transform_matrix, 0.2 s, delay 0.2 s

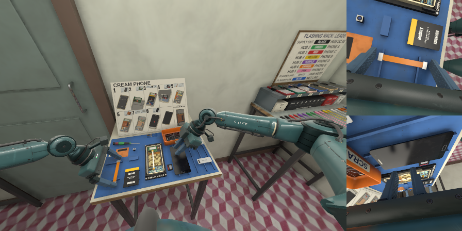R 449 -94 49, -1 57 -82, -100 -2 0, 25. L 415 172 21, 2 -53 -85, -100 -2 -1, 110. Base. Camera 116 -16 480, 80 -14 -58, -18 -98 0
right matrix: 0.019 -1.000 -0.013 0.449 -0.818 -0.023 0.574 -0.094 -0.575 -0.001 -0.818 0.049; gripper: 0.025
left matrix: 0.010 -1.000 0.019 0.415 -0.850 -0.019 -0.526 0.172 0.526 -0.011 -0.850 0.021; gripper: 0.110
base: 0.000 0.000 0.000

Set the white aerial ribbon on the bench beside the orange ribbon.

right matrix: 0.019 -1.000 -0.013 0.449 -0.818 -0.023 0.575 -0.094 -0.575 0.000 -0.818 0.049
left matrix: 0.011 -1.000 0.017 0.415 -0.850 -0.018 -0.526 0.172 0.527 -0.009 -0.850 0.029
